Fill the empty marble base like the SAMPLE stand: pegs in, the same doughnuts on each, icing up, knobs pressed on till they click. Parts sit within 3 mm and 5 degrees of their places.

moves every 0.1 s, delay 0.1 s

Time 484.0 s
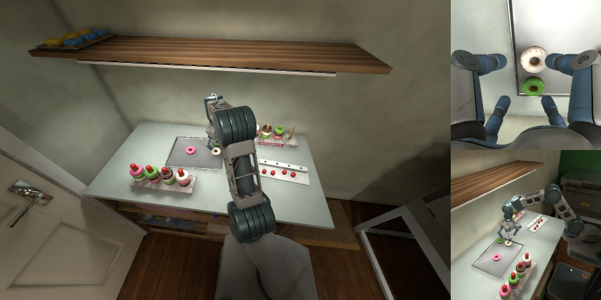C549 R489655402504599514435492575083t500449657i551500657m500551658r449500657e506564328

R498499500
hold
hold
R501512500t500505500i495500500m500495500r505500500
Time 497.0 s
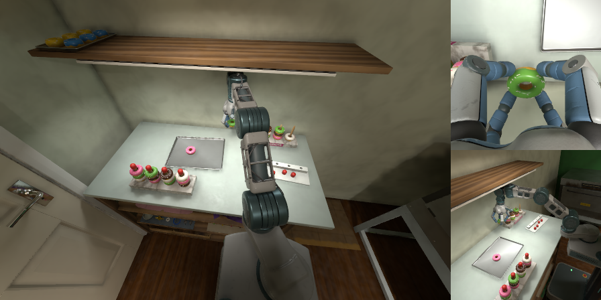C549 R514638429499599513436489576051t500465657i535500657m500535657r464500657e522577348

R553489508501501500500
R554493507
R554494505501501499500
R554496503
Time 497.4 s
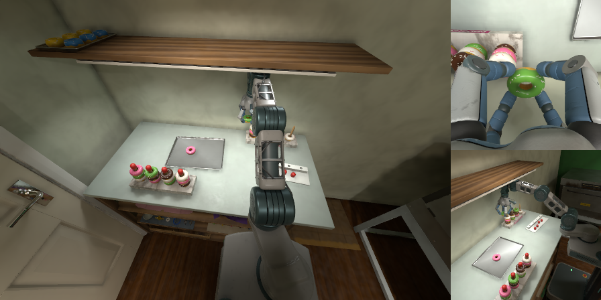C549 R536633432499599514437488577050t500466657i535500657m500535657r465500657e535578351

R554497501501501499500
R555499499
R555500498500501498500
R554500497500501498500
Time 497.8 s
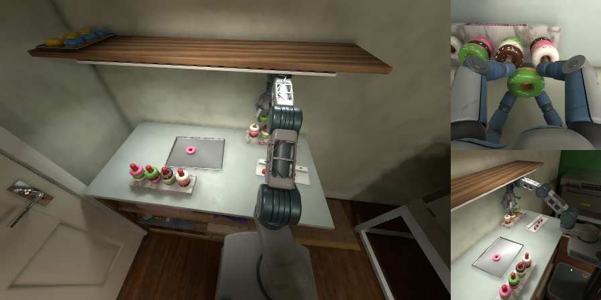C549 R560633433501599515437489577050t500466657i535500657m500535657r465500657e549578352

R553500495
R555501493501501499500e528505497
R554503491501501498500m501492497
R549503490m501492497
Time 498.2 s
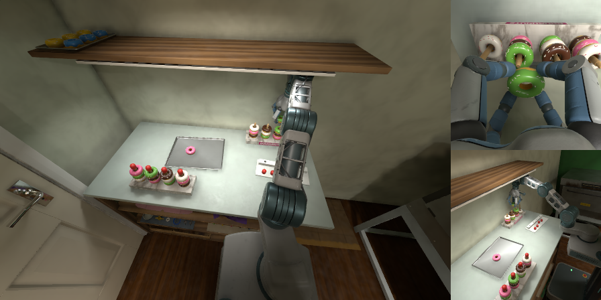C549 R583633430503599516438489578050t500466657i535500657m500535657r465500657e560581352

R547504490500501498500m501492497
R538507491m501492498
R521508494m501492498
R509505497m502493498
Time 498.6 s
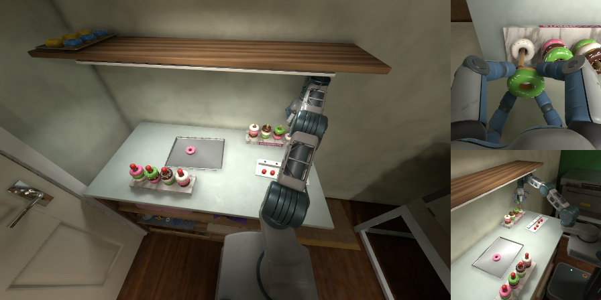C549 R600636426505599516439490578049t500466657i534500657m500535657r465500657e569583350

Rm502492497
Rm502492497
Rm502492498
R500501500m502493498
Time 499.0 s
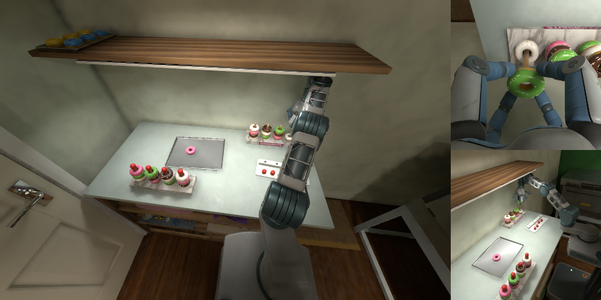C549 R602637426505599516439491578049t500466657i534500657m500534657r465500657e571583350

R501508499m502493498
R501516499m502492498
R499525500m502492498
R500530500499500501500m502492497
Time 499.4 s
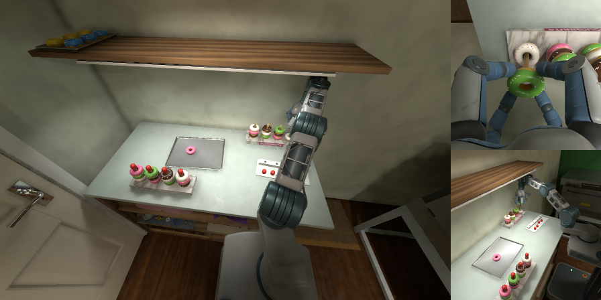C549 R602640426505599516439491578049t500466657i534500657m500535657r465500657e570584350

R500532500498500502500m502492497
R501531500m502492497r507499498
R500524500499500501500m502493498
R499516500m502493498
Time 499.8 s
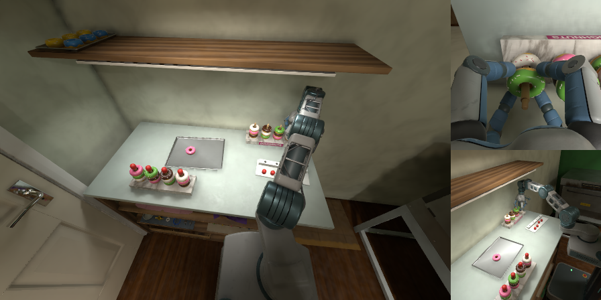C549 R602655425503599514439491579049t500466657i534500657m500534657r465500657e570588351

R501508500m502493498r507499498
Rm502493498r507499498
Rm502493498r507499498
R499500500m502493498r507499498
Rt500503499i495500499m502494498r505500498
